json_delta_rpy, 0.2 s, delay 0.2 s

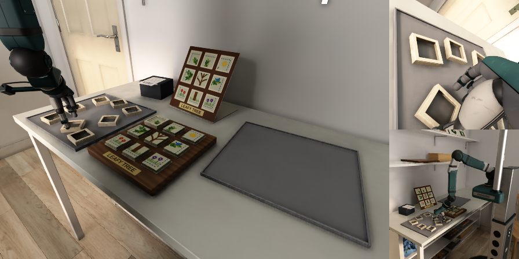R 360 351 39, 5 -4 -100, 60 80 0, 46, tips 15 5 124, 15 88 125, 6 43 74. Camera 172 -353 351, 66 57 -50, 66 -75 2

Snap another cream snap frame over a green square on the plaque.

{"arm": {"position": {"x": 0.4, "y": -0.2, "z": -3.4}, "grip": 0.35, "thumb": {"thumb_x": 0.0, "thumb_y": 2.3, "thumb_z": 0.0}, "index": {"index_x": -0.5, "index_y": -3.0, "index_z": 0.0}}}
